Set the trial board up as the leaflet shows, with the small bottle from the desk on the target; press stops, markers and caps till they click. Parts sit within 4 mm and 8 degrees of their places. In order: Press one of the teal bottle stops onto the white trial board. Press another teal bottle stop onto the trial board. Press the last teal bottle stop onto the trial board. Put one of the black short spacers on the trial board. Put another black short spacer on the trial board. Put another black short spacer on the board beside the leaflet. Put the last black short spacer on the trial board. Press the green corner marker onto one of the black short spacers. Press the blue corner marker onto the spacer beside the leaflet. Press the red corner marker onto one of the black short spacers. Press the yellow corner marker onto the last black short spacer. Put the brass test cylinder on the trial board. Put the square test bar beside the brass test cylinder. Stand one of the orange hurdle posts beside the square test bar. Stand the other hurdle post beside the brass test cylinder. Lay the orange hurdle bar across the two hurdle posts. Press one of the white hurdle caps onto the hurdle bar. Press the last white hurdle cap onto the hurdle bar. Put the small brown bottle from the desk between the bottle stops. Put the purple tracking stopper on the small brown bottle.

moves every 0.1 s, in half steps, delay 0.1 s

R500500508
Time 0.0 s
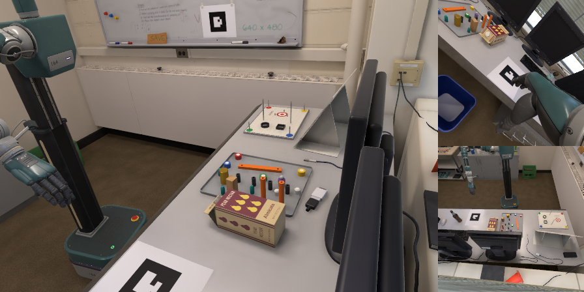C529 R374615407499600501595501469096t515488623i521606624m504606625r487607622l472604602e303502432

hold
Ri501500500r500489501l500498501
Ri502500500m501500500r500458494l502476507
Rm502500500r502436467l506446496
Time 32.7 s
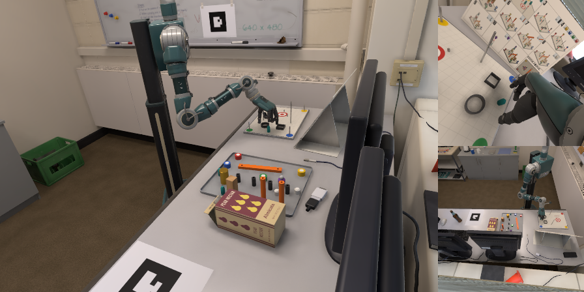C529 R547652574499600500592501461067t515499626i519596627m505566618r490540566l478539560e451629553

Rm501518500
hold
Rm500504500
hold
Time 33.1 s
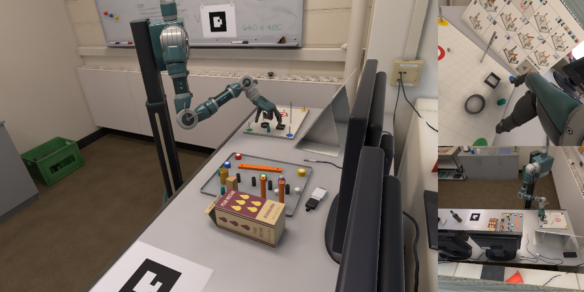C529 R547652574499600500592501461096t515488623i523605625m506604626r490540566l478539560e451629553

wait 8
R498494500500492500500t500509502i500496501m500496500
R498490500500484500500t500514502i500490501m500490500
R498490500500482500500t500516501i500489500m500488500
R498498502500484500500t500511500m500488500
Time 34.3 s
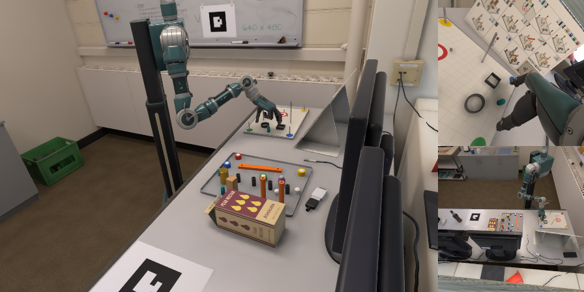C529 R547652574499600500594501465090t515495624i523599626m506602625r490540566l478539560e451628551

R498510502500486500500t500509500i501493499m500488500
R498518502500486498500t500511500i501489500m500488500
R498514502500490498500t500513500i500488500m500488500
R498506502t500510500i500488500m500488500
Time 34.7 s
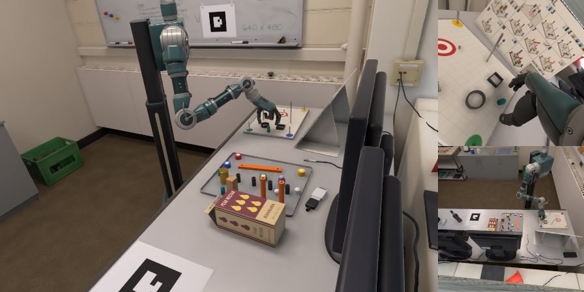C529 R547653574499600500597501475062t515509625i524587625m506586625r490540566l478539560e450627548

Rt500509500i500488500m500488500
Rt500500499i500498500m500499500l501500499
Rt501506499i499497500m500497499r500500498l501500498
Rt500502500i500497500m500497500r499500500l501500500
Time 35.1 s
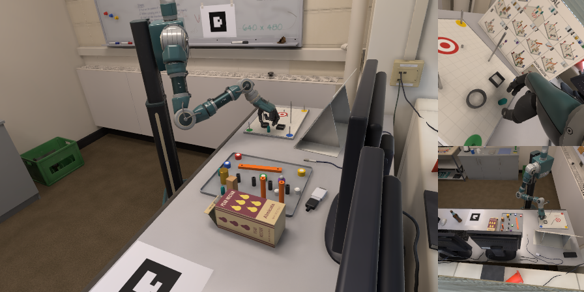C529 R547654574500600500597500477038t515521625i524573625m506573625r490540566l479539560e449627547

Rt500501500i500497500m500498500
Rt500505499i500496499m500496499r500500499l500500499
Rt500501500i500499500m500499500r501500500l499500500
Rt500504500i500497500m500498500r500500499l500500499
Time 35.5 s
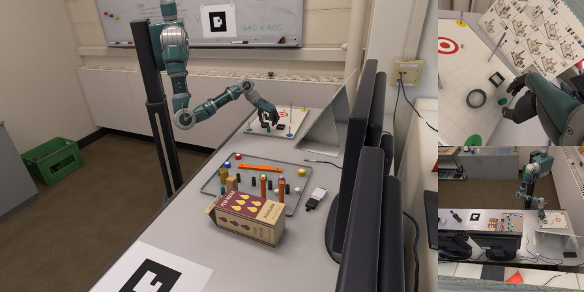C529 R547654574500600500597500477034t515522624i524572625m506572625r490540566l479539560e449627547

Rt500499501i500500501m500500501r500500501l500500501
Rt500502500i500499500m500499500
Rt500498500i500501500
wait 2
R500514502t500502500i500497500m500498500
R502530502t500505500i500495500m500496500
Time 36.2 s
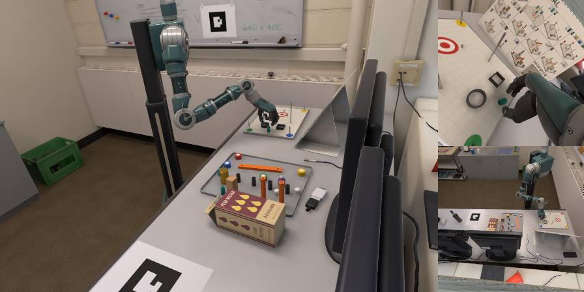C529 R547654574500600500597500477031t515524624i524570625m506570625r490540566l478539560e449627547

R502534502498500502500i500495500m500496500
R500526502t500504500i500495500m500496500e498498498
R500514502t500504500i500495500m500496500e498498496
Ri500495500m500496500e496498496
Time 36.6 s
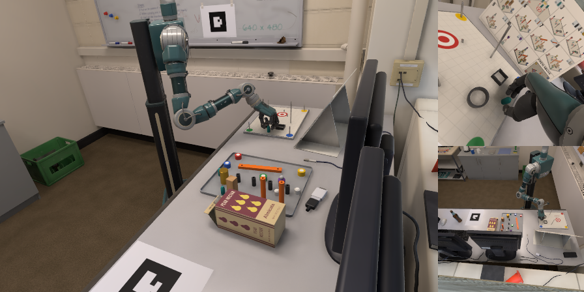C529 R548660574499600499597501477021t515528624i524565626m506565625r490540566l478539560e449627548

Rt500503500i500494500m500496500
Rt500504500i500494500m500496500
Ri500494500m500496500
Rt500499500i500499499m500495500
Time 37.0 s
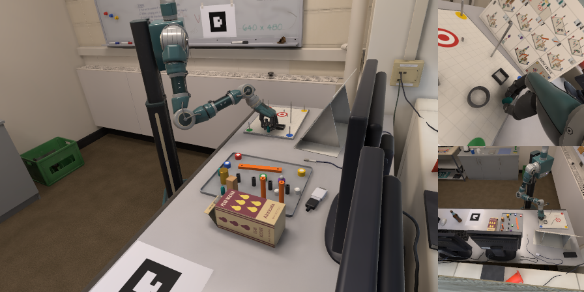C529 R548661574499600499597501477012t515532624i524558626m506560625r490540566l478539560e449627548

Rm500495500
R498500502m500495500
Rt500504499i500498500m500500499
Rt500510498i499496500m500499499r500500499l501500499
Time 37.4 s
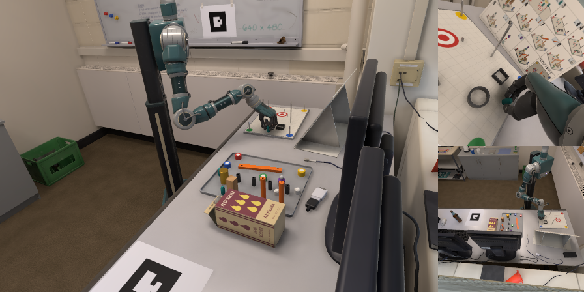C529 R548661574499600499597501477011t515530624i524557625m506555626r490540566l478539560e449627548

Ri499496499r500500497l501500497
Ri499495498m500497498
Rt501509498i499494498m500495498r500500497l501500497
Rt502510497i499494498r500500497l501500497
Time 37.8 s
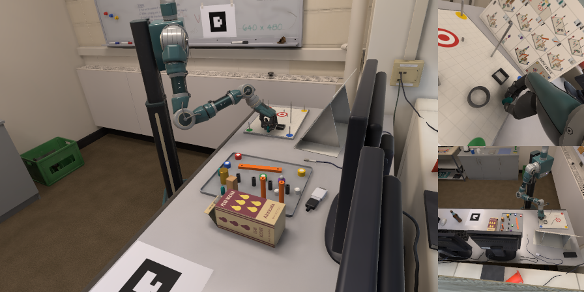C529 R548661574499600499597501477008t514533624i524557625m506556625r490540564l479539557e449627548

Rt502511497i499494498m500495498
R500486504r500500497l500500498
R502462508500498500500r500500497l500500498
R511444524500490498500
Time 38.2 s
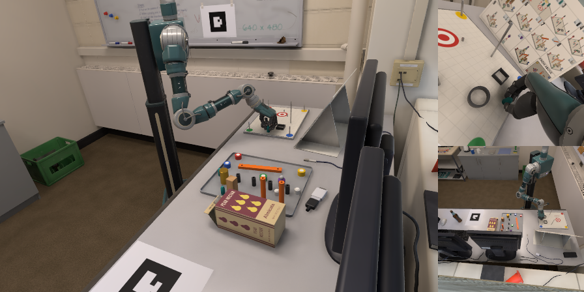C529 R548660574499600499597501477007t515534624i524556625m506556625r490540560l479539554e449627548

R524440549500480500500
R537452573500468500500i498493498r500501498l500501499
R549470594500460500500
R554486604500454500500
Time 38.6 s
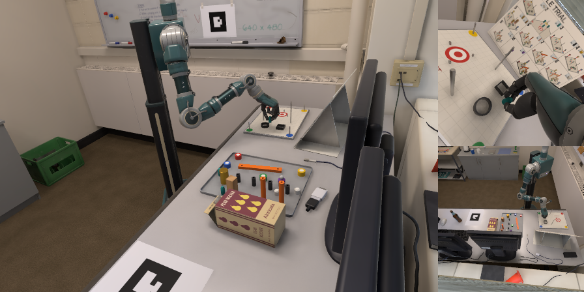C529 R552649583499600499599501490007t515534624i524556625m506556625r491540558l479539553e458627549

R556494608502454500500t502512496i498493497m499494497r499501499l500501499
R554496606502454500500t502514496i498492497r499502499
R554500606502452500500t503515495i498491496m499493497l500501499
R554500608502452500500l500501499
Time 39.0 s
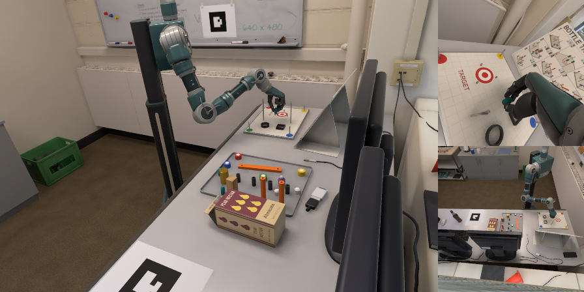C529 R563648603499600499598501521007t515534624i524556626m506555625r490541556l478541551e474625555

R556502608502454500500r500501499
R550510600502458500500m500495498
R545524588502462498500
R530536563502472498500e547474520
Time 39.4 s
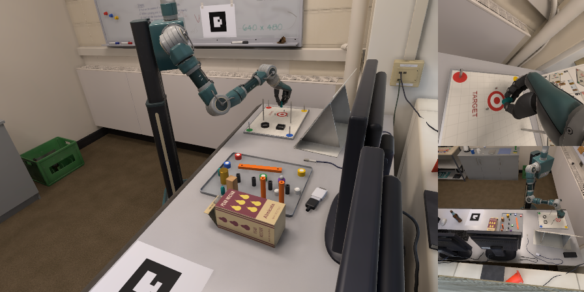C529 R574648624499600499586502551006t515534624i524556625m505554625r490543556l478542551e489620565

R517542537502484498500e530480501
R506534510
R500520504
R498504502500500500500t501510497i498493497m500497498
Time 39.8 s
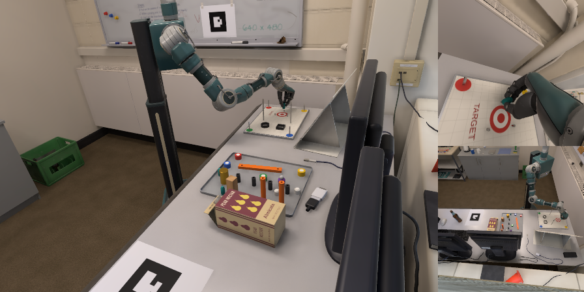C529 R579656633499600500579501562006t515534624i524556625m506555625r490543555l478542550e496616567

hold
R498498502
R498500502m500497499
R500502502502500498500
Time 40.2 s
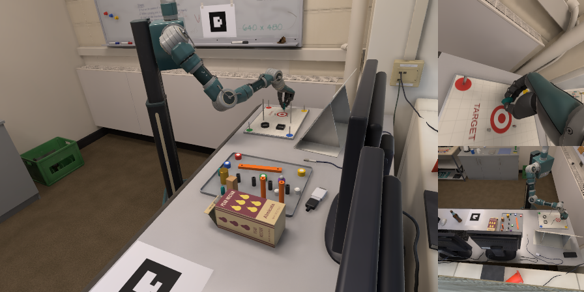C529 R579656633499600499578501562006t515534624i524557625m506555624r490543555l478542550e496616568

R502502504504500498500
R502504504
R500504502
R498506502
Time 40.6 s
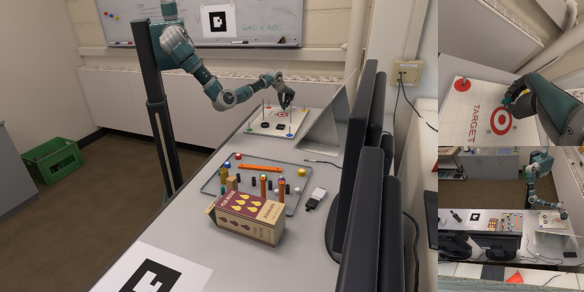C529 R579657634500600501579499562007t515534624i524557625m506555625r490543555l478542550e495617568

R498508500
R498506502
hold
R498500502
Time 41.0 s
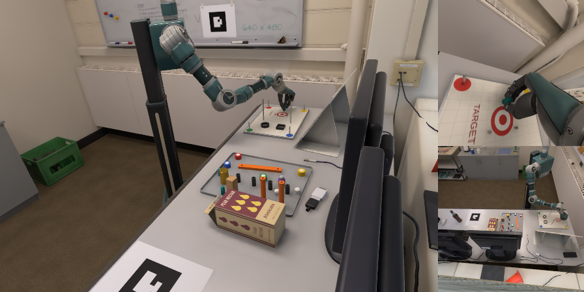C529 R579658633500600501579499562007t515534624i524557625m506555625r490543555l478542550e495617568

hold
hold
R496504502500500498500t502513496i498490497m500495498
R496510502t502514495i498489496m500494497
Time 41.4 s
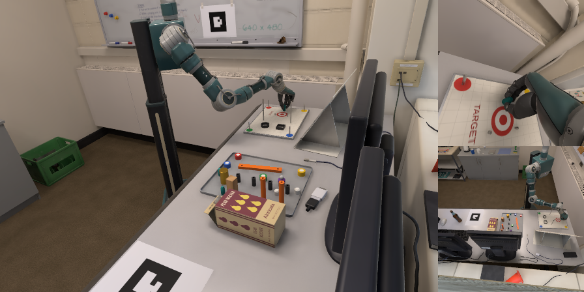C529 R579659634500600501578499562007t515534624i524557625m506555625r490543555l478542550e495617568

R496516502500500498500
R498518502
R496520500
R496524500t503518494i497489496
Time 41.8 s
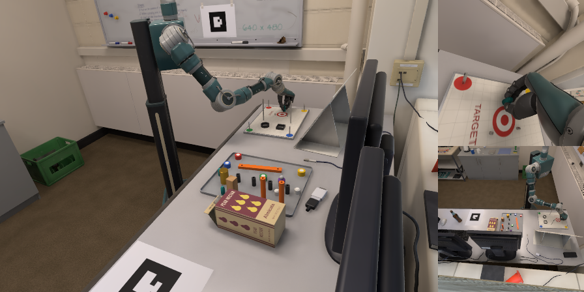C529 R579660634501600502578498562006t515534624i524556625m506554624r490543555l478542550e494617568

R496526500t503520494m500494498
R496526500t504522492i497488495m500493497
R496526500t503523492i498490496m500492496
R496524500
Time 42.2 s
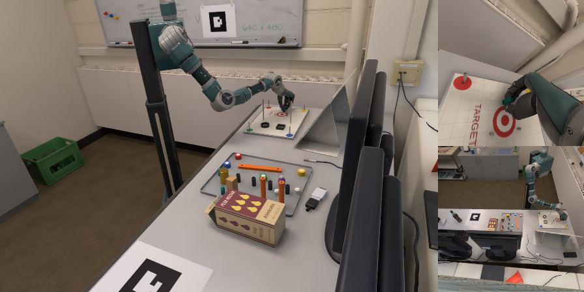C529 R580661634502600502578497562006t514533624i523555625m506554624r490543555l478542550e494617568

R496516500
R494506500
R494502500
R496498500
R496498502
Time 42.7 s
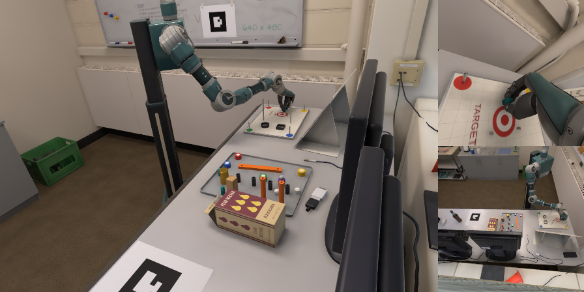C529 R579661634501600502578498562006t514534624i524555625m506555624r490543555l478542550e494617568

R496498502
Rt502515495i498492497m499493497
Rt502516495i498491497
Rt502515495
hold
Rt502511497i498494498m500495498
R498500502t501504499i499498499m500498499
Rt500499500i500501500m500501500
Rt500499500i500501500m500502500
Rt500498500i500502500m500502500
Rt500498500i500502500m500503500
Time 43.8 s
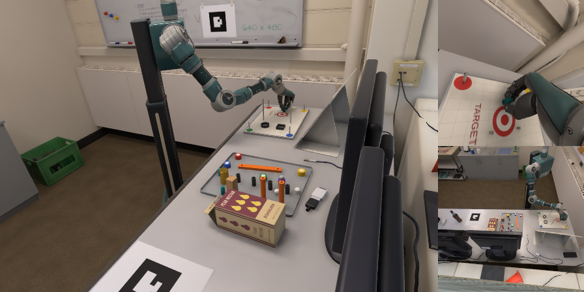C529 R579660634501600502578498562010t514532624i525558626m506556625r490543555l478542550e494617568

R498494502t500495499i500507499m500508500r500499502l500499501
R498474500t501491500i500512500m500515500l501497503
R496448494t501493500m500512500r500498506l500499504
R491420476500498500500i499506500m500506500r500499504l500499503
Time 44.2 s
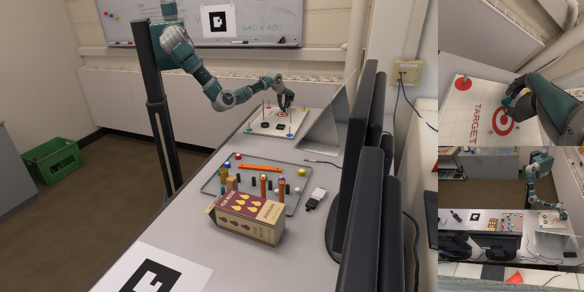C529 R579658633501600502578498562026t515526624i524567625m506567625r490541557l478540552e495617568

R483406459t500499500l501500506
R478402439500496500500r500500505l501499504
R473408429l501500504
R471412423498494502500r500500504l500500502
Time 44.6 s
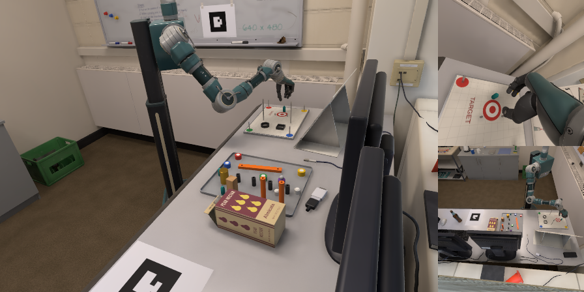C529 R576640624501600502577498564032t515523624i523570625m506570625r490540563l479539558e495615560

R469414423
R469412425500494502500
R467412423500494502500
R465416421
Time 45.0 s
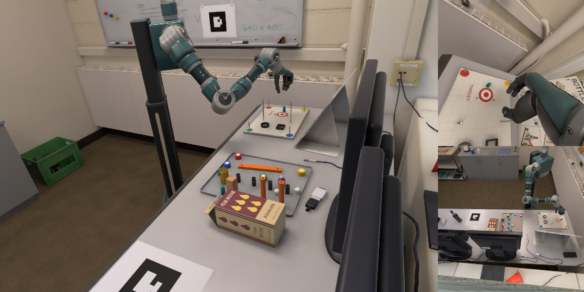C529 R571625610501600501575499566032t515523624i523570625m506570625r490540566l479539560e494611547

R461422419498494500500
R455442410500494500500
R451464402500494502500
R446494398500494502500
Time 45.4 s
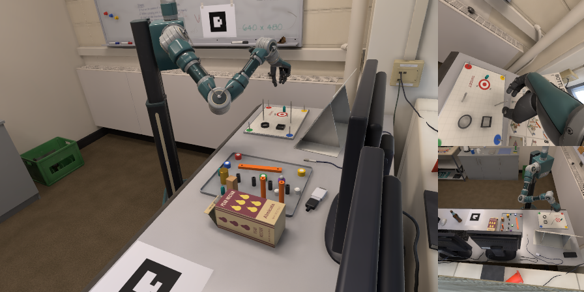C529 R563610591501600501573499569032t515523624i523570625m506570625r490540566l479539560e491605534

R444514400498492502500
R442526400498492502500e404488435
R442528402498492500500e402488444
R437530404500494500500e398486454
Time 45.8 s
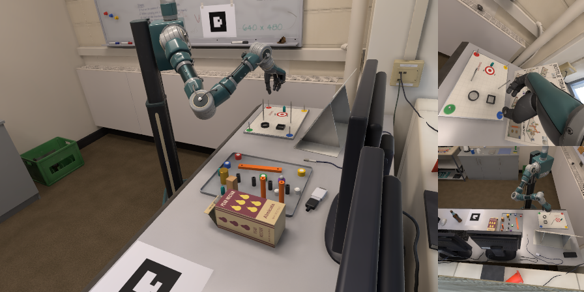C529 R552612570500600501569499572032t515523624i523570625m506570625r490540566l479539560e475601519

R435530406500494502500e399484462
R433528406500492502500e403488474
R433530408498492500500e408496489
R431530409498494500500
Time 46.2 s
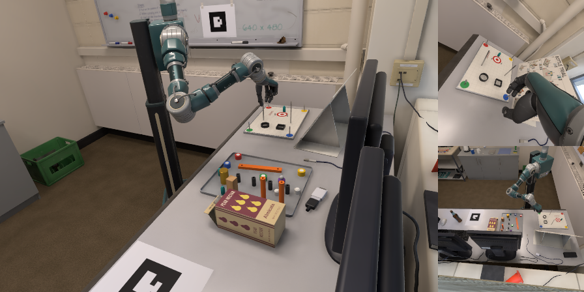C529 R540618551500600501565499576032t515523624i523570625m506570625r490540566l479539560e455599511

R429530409498494502500
R427530411498492502500
R425532413498492502500
R423534415500494502500
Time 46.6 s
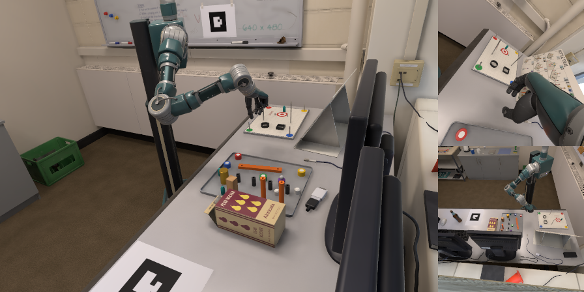C529 R526624533501600501562499579032t515523624i523570625m506570625r490540566l479539560e438599512

R423536415500494502500
R423542419498494502500
R423546421498492502500
R421550425
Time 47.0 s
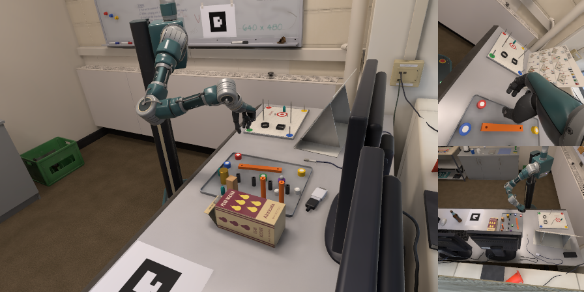C529 R511632516501600500558499581032t515523624i523570625m506570625r490540566l479539560e425600515

R421550425500494502500
R421552429498494502500
R422554431498492502500
R432562442
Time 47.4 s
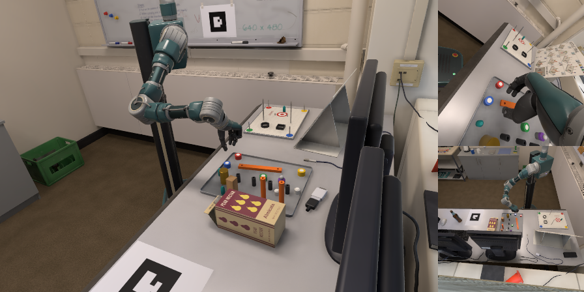C529 R495642500500600500555500584032t515523624i523570625m506570625r490540566l479539560e417600518

R446568456500496500500
R467562475
R484546489
R496524498
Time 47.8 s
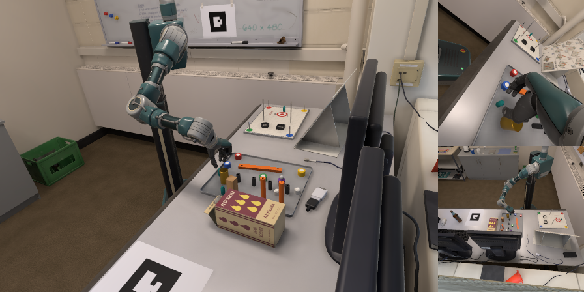C529 R486654492501600501553499585032t515523624i523570625m506570625r490540566l479539560e414600520

hold
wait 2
R500500502
R500502502t500502500i500498500m501499500
R502516502t500505500i500496500m501496500
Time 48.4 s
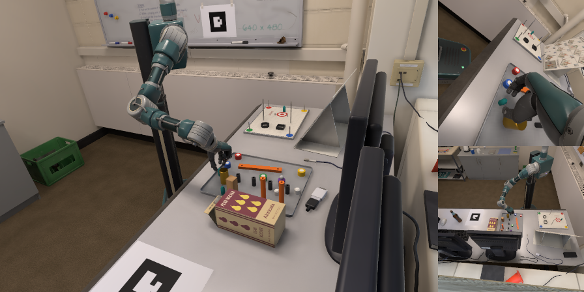C529 R485657492500600500553499585032t515523624i523570625m506570625r490540566l479539560e414601520

R502528504
R502534504t500504500i500496500m500496500
R502526504t500504500i500496500m500496500
R502516502i500496500
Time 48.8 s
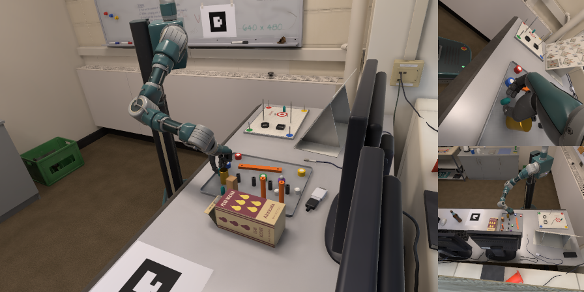C529 R486661492500600501553499585023t515528624i523566625m507566625r490540566l479539560e416602521

R500508502t500503500i500496500m500496500
Rt500503500i500496500m500496500
Rt500504500i500496500
R500498502t500504500i500496500m500496500
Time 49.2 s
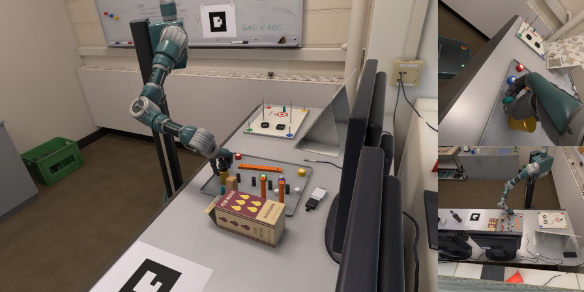C529 R486664492500600500553499585014t515532624i523561625m507562625r490540566l479539560e416603521

Rt500504500i500495500m500496500
Rt500499500i500501500m500496501
Rt500504499i500498499m499500500
Rt501510497i499496498m499498498r500500498l500500498
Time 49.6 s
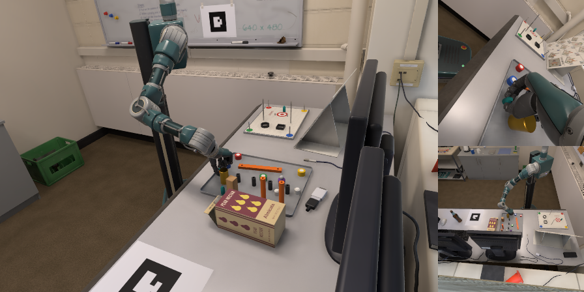C529 R486663492500600500553499585010t515533625i524558626m507558626r490540566l479539560e416603521

Rt501513496i499494498m499497497r500500497l501500497
Rm500496498
Ri499493498m500496498r500500497l501501497
Rr500500497
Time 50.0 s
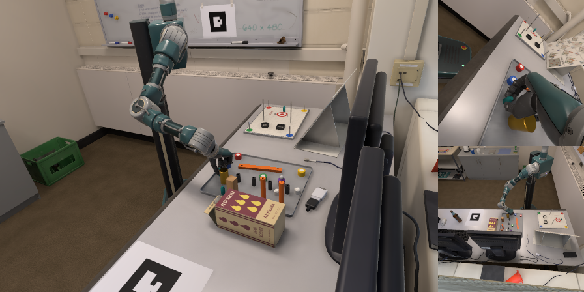C529 R486664492500600500553499585007t515536624i524558625m506558624r490540563l479539557e416603521

Rm500495498l500500498
Rr500500497l500500498
R502486504t501511497l500500498
R504462508r500501497l500501498
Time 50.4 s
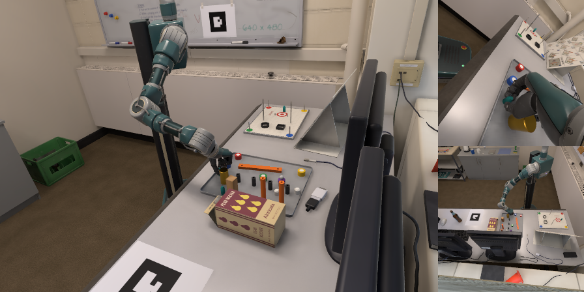C529 R486664492500600500553499585007t515536624i524558625m506558624r490540560l479540554e416603521

R515442521500502500500t502512496i498493497l500501498
R530434543500504500500i498492497
R550442566500508500500r499501499l500501499
R563458584500510500500t502512496m500495498l500501499
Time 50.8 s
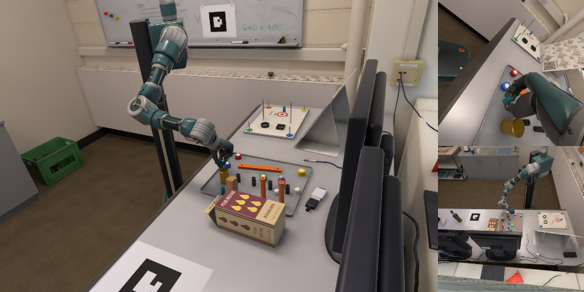C529 R489654496501600500554499584007t515536624i524558625m506558624r490541557l478541552e414602521

R571474593500512500500t502514495i498491497r500501499
R573480595500512500500r500501499
R573484595502512500500
R573484597502512498500m500494498
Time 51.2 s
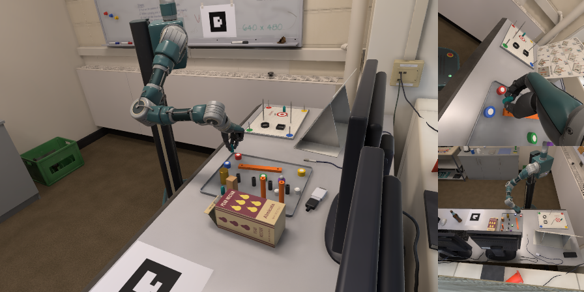C529 R502647513500600500560500580006t515536624i524558625m506558625r490542556l478542551e416605524

R573486597500512498500
R573486597500512498500
R573484597500512500500
R573484597500512500500
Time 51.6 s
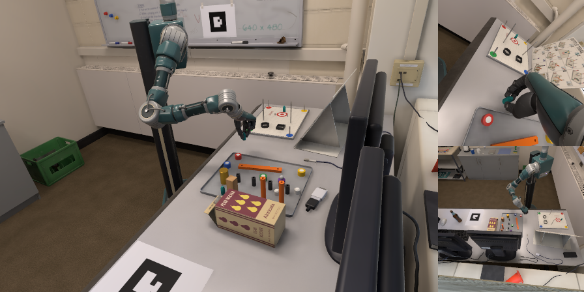C529 R516645532500600500566500575006t515536624i524558625m507558625r490543556l478542551e424610525

R573484595500512498500
R573486595500512498500e571530521
R571484597502512498500e579532529
R571484597502512500500e583530535
